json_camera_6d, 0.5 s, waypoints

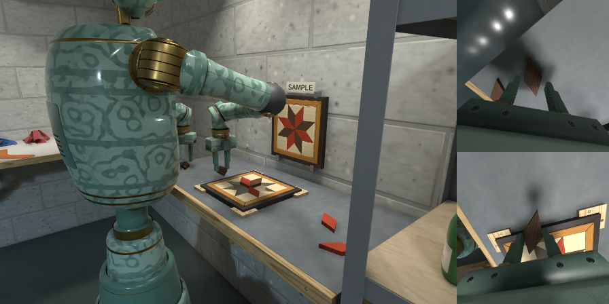R -26 58 1114, 3 96 28, 84 -17 52, 38. L -202 30 1322, 2 97 26, 97 4 -24, 50. Base. Camera 1275, -2 -96 -26
{"right": {"position": [-0.026, 0.058, 1.114], "rotation": [-0.548, -0.217, 0.808, 0.836, -0.173, 0.521], "gripper": 0.038}, "left": {"position": [-0.202, 0.030, 1.322], "rotation": [0.240, -0.258, 0.936, 0.971, 0.040, -0.237], "gripper": 0.050}, "base": [0.000, 0.000, 0.000]}

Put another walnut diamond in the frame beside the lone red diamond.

{"right": {"position": [0.089, 0.088, 1.022], "rotation": [-0.931, -0.078, 0.356, 0.363, -0.253, 0.897], "gripper": 0.036}, "left": {"position": [-0.202, 0.029, 1.321], "rotation": [0.240, -0.259, 0.936, 0.971, 0.041, -0.237], "gripper": 0.050}, "base": [0.000, 0.000, 0.000]}
